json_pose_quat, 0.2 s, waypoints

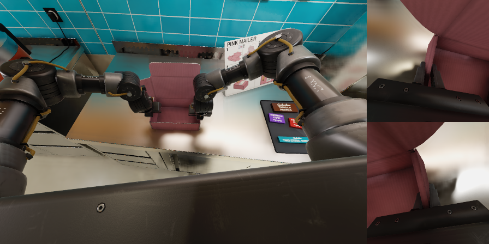R 515 -136 21, 34 -5 -94, -15 -99 0, 10. L 551 104 48, 42 -10 -90, -14 -99 4, 15. Base. Camera 113 -9 653, 50 -5 -86, -11 -99 0
{"right": {"position": [0.515, -0.136, 0.021], "rotation": [0.014, 0.982, -0.075, 0.172], "gripper": 0.010}, "left": {"position": [0.551, 0.104, 0.048], "rotation": [0.035, 0.974, -0.063, 0.216], "gripper": 0.015}, "base": [0.000, 0.000, 0.000]}

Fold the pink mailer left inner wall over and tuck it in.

{"right": {"position": [0.517, -0.135, 0.015], "rotation": [0.014, 0.980, -0.074, 0.185], "gripper": 0.009}, "left": {"position": [0.558, 0.107, 0.039], "rotation": [0.016, 0.975, -0.064, 0.213], "gripper": 0.009}}
